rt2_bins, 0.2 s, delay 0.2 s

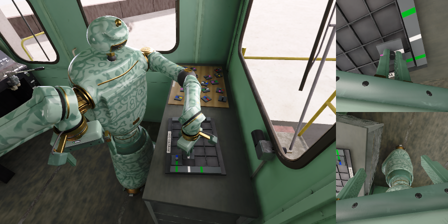R 363 -341 251, 0 1 -100, -64 -77 -1, 110. L 554 -73 70, -1 0 -100, -8 -100 0, 11. Base. Camera 707 -410 662, -43 58 -69, 83 56 -5

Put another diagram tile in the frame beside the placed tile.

0 128 128 128 128 128 128 0 128 128 127 128 128 128 255 128 128 128
